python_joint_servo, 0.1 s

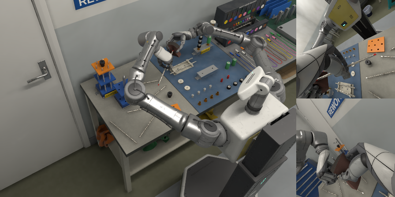R joints 75 51 -48 98 120 -42 48, 653 22 286, -46 80 -37, 87 50 0, 36, tips 13 20 135, 25 73 136, 7 71 136, -11 78 132. L joints 91 53 -61 87 139 -92 -93, 602 102 213, 13 -24 -96, 86 51 -1, 0, tips 18 -43 122, 20 -59 122, 7 -49 68, -11 -47 60. Torso joints 567. Base. Camera -315 826 1362, 52 -34 -78, -54 -84 1
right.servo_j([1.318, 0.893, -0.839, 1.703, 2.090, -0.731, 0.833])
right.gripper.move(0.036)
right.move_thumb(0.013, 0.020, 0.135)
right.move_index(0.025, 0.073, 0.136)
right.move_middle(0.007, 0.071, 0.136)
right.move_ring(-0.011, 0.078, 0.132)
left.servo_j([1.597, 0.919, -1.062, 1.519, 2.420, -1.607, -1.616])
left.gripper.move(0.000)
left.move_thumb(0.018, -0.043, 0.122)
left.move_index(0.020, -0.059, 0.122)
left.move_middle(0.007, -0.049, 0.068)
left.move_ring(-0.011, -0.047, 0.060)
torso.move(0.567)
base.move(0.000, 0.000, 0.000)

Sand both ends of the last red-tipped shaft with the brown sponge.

right.servo_j([1.298, 0.935, -0.835, 1.770, 2.086, -0.711, 0.860])
right.gripper.move(0.021)
right.move_thumb(0.015, 0.028, 0.135)
right.move_index(0.025, 0.069, 0.135)
right.move_middle(0.007, 0.068, 0.135)
right.move_ring(-0.012, 0.076, 0.131)
left.servo_j([1.596, 0.917, -1.063, 1.514, 2.419, -1.611, -1.619])
left.move_thumb(0.020, -0.067, 0.109)
left.move_index(0.024, -0.036, 0.107)
left.move_middle(0.007, -0.049, 0.067)
